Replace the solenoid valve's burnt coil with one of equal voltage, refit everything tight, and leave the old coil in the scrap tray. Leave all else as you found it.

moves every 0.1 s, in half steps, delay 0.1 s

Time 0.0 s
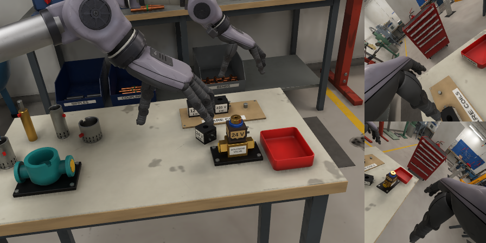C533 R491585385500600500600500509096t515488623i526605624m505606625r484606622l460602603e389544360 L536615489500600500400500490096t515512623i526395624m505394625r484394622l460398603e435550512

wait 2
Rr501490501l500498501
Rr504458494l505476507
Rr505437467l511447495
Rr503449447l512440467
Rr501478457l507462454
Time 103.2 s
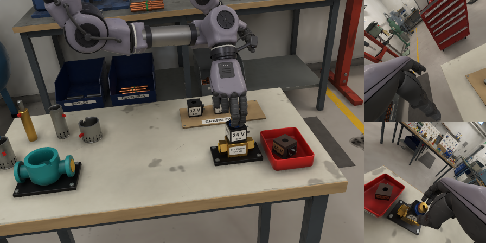C533 R525618434500600501518501402035t515522624i523572625m505571625r489540562l473539556e440562446 L537615527500600500405500470096t515512623i526395624m505394625r484394622l460398603e433550529

R501498498499384498500
R501496498499384498500
R501496498501384498500r500500501
R502496499501386498500
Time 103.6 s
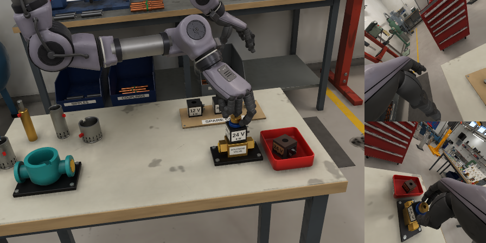C533 R525619434499600500585500447036t515521624i523572625m505572625r489540565l473538559e423567435 L536615527500600500405500470096t515512623i526395624m505394625r484394622l460398603e433550529

R502496499501384498500
R502496499501382498500
R502496501501382498500
R502496501502386499500
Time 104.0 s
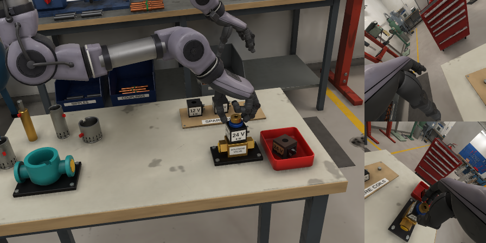C533 R525619434499600499597501526036t515521624i523572625m505572625r489540566l473538560e422566416 L536615527500600500405500470096t515512623i526395624m505394625r484394622l460398603e433550529

R502496501502386501500
R502496499502386501500
R502494499502386501500
R502496499502386501500
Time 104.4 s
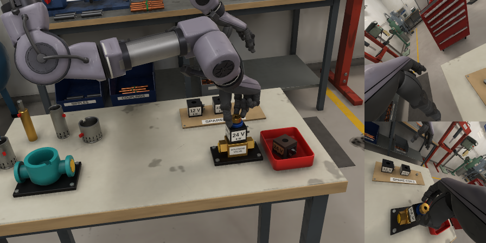C533 R525619434500600498547502588036t515521624i523572625m505572625r489540566l473538560e436560403 L537615527500600500405500470096t515512623i526395624m505394625r484394622l460398603e433550529

R504496499502386501500
R504496501502384501500
R501496502502392501500
R501496502499430502500
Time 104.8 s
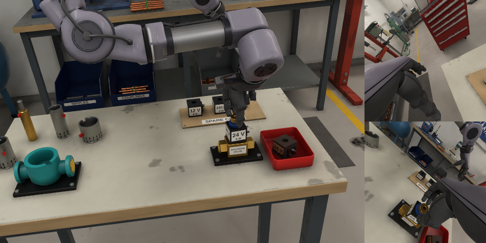C533 R525618434501600499469501595036t515521624i523572625m505572625r489540566l473538560e457554412 L537615527500600500405500470096t515512623i526395624m505394625r484394622l460398603e433550529

R501496502499472502500
hold
R500500500
Rt500502500
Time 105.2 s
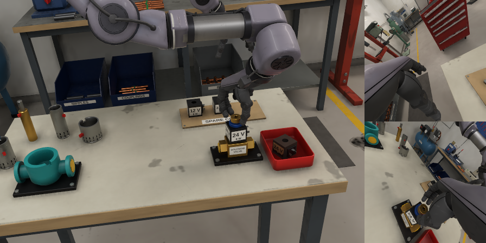C533 R525618434500600500441500580036t515521624i523572625m505572625r489540566l473538560e466550420 L536615527500600500405500470096t515512623i526395624m505394625r484394622l460398603e433550529

R500500500498502499500t500505500i500496500m500496500
R501500498t500508500i499493500m500492500
R501500498500502500500t500504500i499490500m500490500
Rt500504500i500496500m500496500
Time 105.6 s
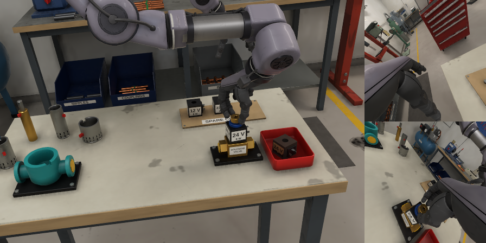C533 R525618434500600499441501581025t515527624i522567625m505566625r489540566l473538560e465550420 L537615527500600500405500470096t515512623i526395624m505394625r484394622l460398603e433550529

R500500500500502500500t500499500i500496500m500497500
R500500500500506500500t500506498i500499499m500499499r500500499l500500499
R500500500500520500500t501512496i500496498m500496498r500500497l500500497
R500500500500538500500t502518495i500494498m500494497
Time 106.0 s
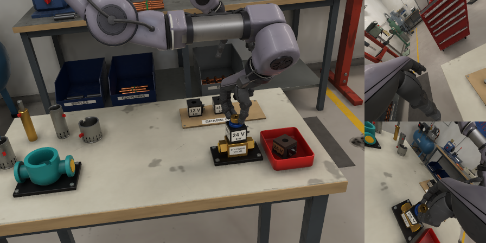C533 R525618434500600500444500583020t515528624i522563625m505563625r489540566l473538559e465550419 L537615527500600500405500470096t515512623i526395624m505394625r484394622l460398603e433550529

R500500500501568498500t502515496i499493498r500500497
R499500502501594498500t502515496m500494498r500500497l500500498
R498500501502608499500i499491498r500500497l500500498
R498500501502610499500m500494498r500500497l500500498
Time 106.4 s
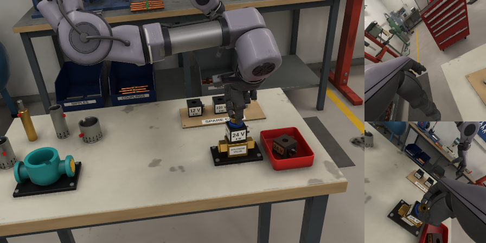C533 R525618434500600499494501600018t514530624i522564625m505562624r489540562l473538556e454555409 L537615527500600500405500470096t515512623i526395624m505394625r484394622l460398603e433550529

R498500501502610499500r500501497l500500498
R499500502501610498500
R499502502501610498500t504515496r500501498l500501498
R499502502501610498500
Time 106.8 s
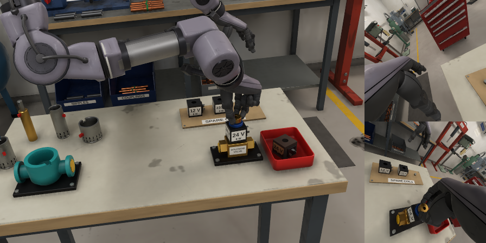C533 R525618434500600500567501574018t514530624i522563625m505562624r488541558l473538554e433561403 L537615527500600500405500470096t515512623i526395624m505394625r484394622l460398603e433550529

R498500499501608498500r500501498l500501498
R498500501498612499500
R499502502498610499500
R499502502498608499500t502514496r500501499l500501499
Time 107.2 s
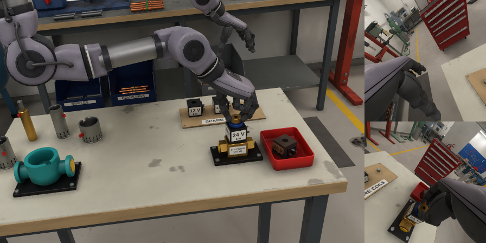C533 R525618434500600501600500505018t515531624i522564625m505563625r488542556l473539551e421566418 L537615527500600500405500470096t515512623i526395624m505394625r484394622l460398603e433550529

R499502502498610499500
R499502502498610501500
R499502502498612501500
R498502501498608501500
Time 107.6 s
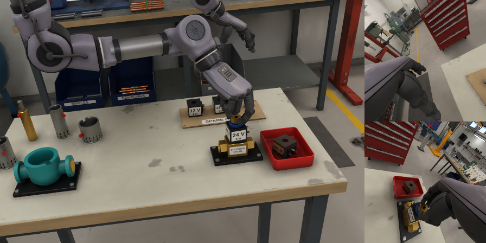C533 R525618434501600501574500433018t515531624i522564625m505562624r488543555l472540551e424567436 L537615527500600500405500470096t515512623i526395624m505394625r484394622l460398603e433550529

R498500501498610501500
R499502502499608502500
R499502502499610502500
R498500501499610502500
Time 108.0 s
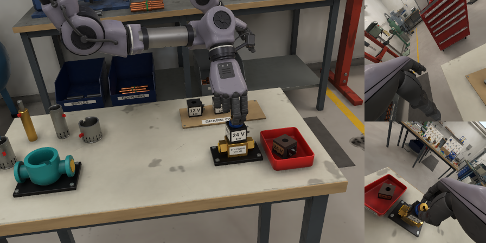C533 R525618434502600501505501400018t515531624i522564625m505562624r488543555l472540551e440562446 L537615527500600500405500470096t515512623i526395624m505394625r484394622l460398603e433550529

R498500501501610504500
R498500499501602504500
R498500501499566502500
R498500501
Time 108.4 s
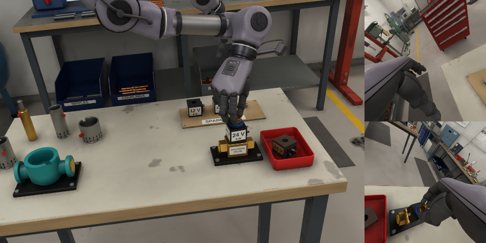C533 R525618434501600500436500423018t515530624i522564625m505562624r488543555l472540551e461551447 L537615527500600500405500470096t515512623i526395624m505394625r484394622l460398603e433550529

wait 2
Rt501511497i499493498m500496499
Rt500504499i500498499m500499499
Rt500499500i500501500m500501500
R498500501502490501500
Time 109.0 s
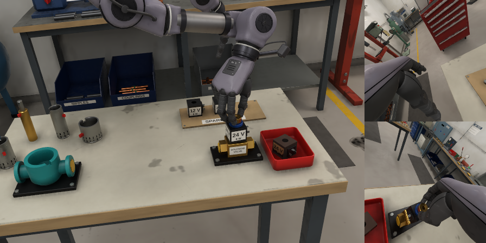C533 R525618434501600499432500427019t515530624i522564625m505562624r488543555l472540551e464549447 L537615527500600500405500470096t515512623i526395624m505394625r484394622l460398603e433550529

R499502502500452500500t500499500i500501500m500501500
R500502500500410500500m500501500
R498502501500390500500t500497500i500503500m500503500
R500500500498384499500t500493500i501507500m500508500r500499503l500499502
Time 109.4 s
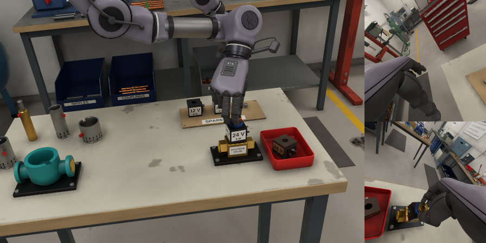C533 R525618434500600501468501405023t515528624i522566625m505564625r488543555l472540551e457554448 L536615527500600500405500470096t515512623i526395624m505394625r484394622l460398603e433550529

R500498500499384498500i501506500r500499505l501498505
R500498500499386498500i500503500r500499505l501498505
R499498498499386498500m500502501r500499506l500499505
R501498498499386498500r500499505l500500504
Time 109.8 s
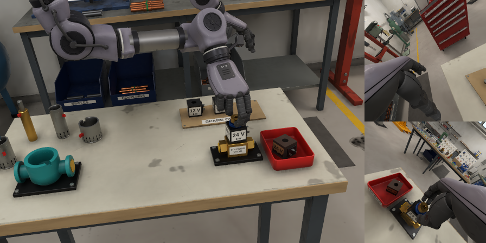C533 R525619434500600500547500412036t515522624i523572626m505572625r488541560l473538555e435564444 L536615527500600500405500470096t515512623i526395624m505394625r484394622l460398603e433550529

R501498498501384498500r500499504l500500503
R501498498501384498500
R501498498501386498500r500500501l500500501
R501498498501388498500r500500501
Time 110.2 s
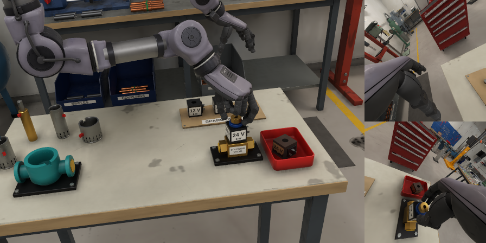C533 R525619434499600500597501475036t515521624i523572626m505572626r489540565l473537559e421567431 L536615527500600500405500470096t515512623i526395624m505394625r484394622l460398603e433550529

R502498499501386498500
R502496499501384498500
R502496501502384501500
R502496501502384501500
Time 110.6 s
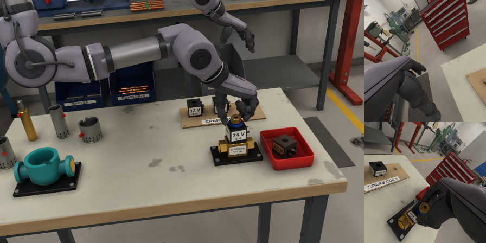C533 R524619434500600498585501553036t515521624i523572626m505572626r489540566l473538559e424565412 L536615527500600500405500470096t515512623i526395624m505394625r484394622l460398603e433550529

R502496499502386501500
R502496499502384501500
R504496499502384501500
R504498501502386501500
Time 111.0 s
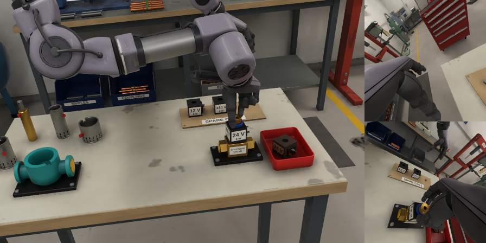C533 R525619434501600499519501598036t515521624i523572626m505572626r489540566l473538559e441559404 L537615527500600500405500470096t515512623i526395624m505394625r484394622l460398603e433550529

R501498502501384502500
R501496502501392502500
R501494502501430502500
R500496500499472502500
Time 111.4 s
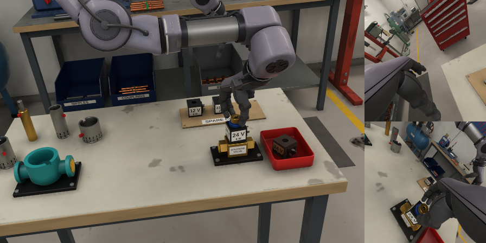C533 R525618434501600501445500584036t515521624i523572626m505572626r489540566l473538559e462552416 L537615527500600500405500470096t515512623i526395624m505394625r484394622l460398603e433550529

hold
hold
hold
hold
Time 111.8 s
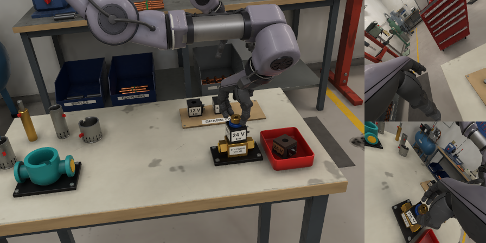C533 R525618434500600500441500581036t515521624i523572626m505572626r489540566l473538559e465550419 L537615527500600500405500470096t515512623i526395624m505394625r484394622l460398603e433550529

Rt500503500i500496500m500496500
Rt500507500i499492500m500492500
R500500500500502500500t500510500i499494500
Rt500504500i499494500m500494500
R500500500500502500500t500500499i500498500m500499500
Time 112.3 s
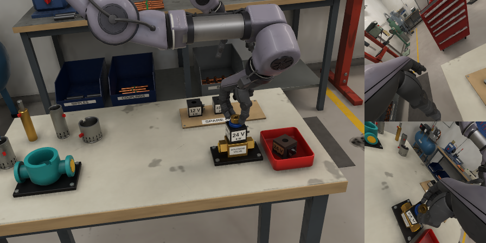C533 R525618434500600500442500581024t515527624i522566626m505566626r489540566l473538559e465550419 L537615527500600500405500470096t515512623i526395624m505394625r484394622l460398603e433550529

R499500502500504500500t500505499i500497499m500498499r500500499l500500499
R499500502500518500500t501512497i500495498m500496498r500500497l500500497
R500500500500538500500t501516496i499493498m500494497
R500502500500568500500r500500497
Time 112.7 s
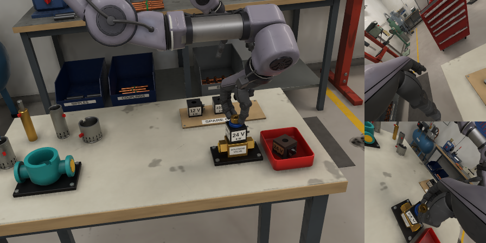C533 R525618434500600500447500585020t515528624i522563625m505563625r489540565l473538558e464551418 L537615527500600500405500470096t515512623i526395624m505394625r484394622l460398603e433550529

R499500502500594500500t502516496i499491498m500493498r500500497l500500498
R498500501501608498500l500500498
R498500501502610499500i499491497r500500497l500500498
R498502499502610499500t503516495l500501498
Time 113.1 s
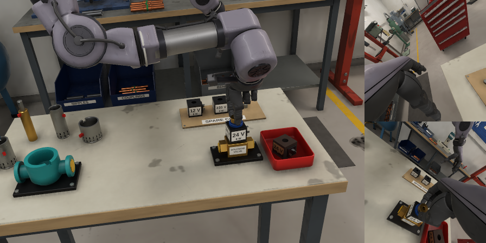C533 R525618434500600499504501600018t514529624i522562625m505561625r489540561l473538555e448557406 L537615527500600500405500470096t515512623i526395624m505394625r484394622l460398603e433550529

R498502501501610498500r500501497l500501498
R498502501501610498500
R498502501501608498500t504516495m500493497r500501498l500501498
R498502501501612498500
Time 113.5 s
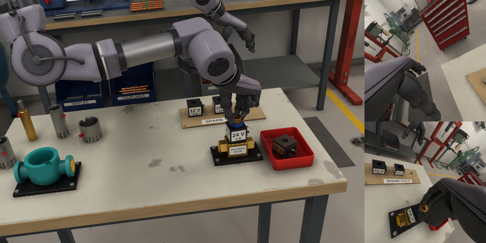C533 R525618434500600500573500568018t514529624i522562625m505562625r488541558l473539553e429562406 L537615527500600500405500470096t515512623i526395624m505394625r484394622l460398603e433550529

R498502501498610499500
R498502501498612499500r500501499l500501499
R499502502498608501500
R499502502498608501500
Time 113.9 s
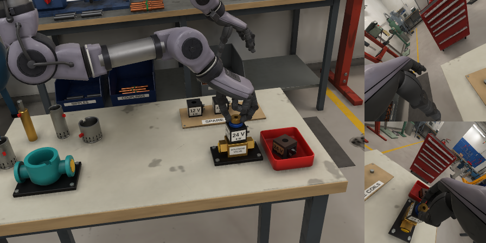C533 R525618434500600501600500495018t515530624i522563625m505562625r488542557l472540551e420567423 L537615527500600500405500470096t515512623i526395624m505394625r484394622l460398603e433550529

R499502502498608501500
R499502504498612501500
R499502502498610501500
R499500502498608501500
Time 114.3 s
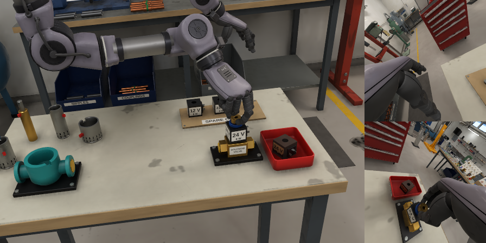C533 R525618434501600501567501426018t515530624i522563625m505562625r488542556l472540551e427566439 L537615527500600500405500470096t515512623i526395624m505394625r484394622l460398603e433550529

R499500502498612501500
R499500502499610502500
R499500502499610502500
R499500502501610504500
